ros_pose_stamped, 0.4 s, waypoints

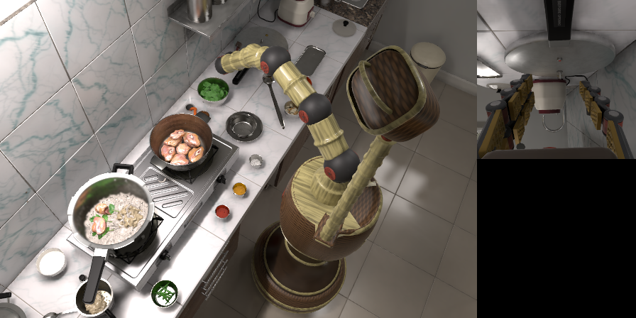R 684 -532 125, 0 -86 -52, 100 1 0, 64. Base. Camera 63 855 1618, 21 -48 -85, -88 -47 4
pose: {position: {x: 0.6844, y: -0.5321, z: 0.1251}, orientation: {x: 0.613, y: 0.619, z: -0.347, w: 0.348}}
gripper: {position: 0.0636}
base: {forward: 0.0000, left: 0.0000, turn_left: 0.000}

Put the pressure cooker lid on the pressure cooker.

pose: {position: {x: 0.6907, y: -0.5640, z: 0.0264}, orientation: {x: 0.613, y: 0.619, z: -0.346, w: 0.350}}
base: {forward: 0.0003, left: 0.0001, turn_left: 0.000}
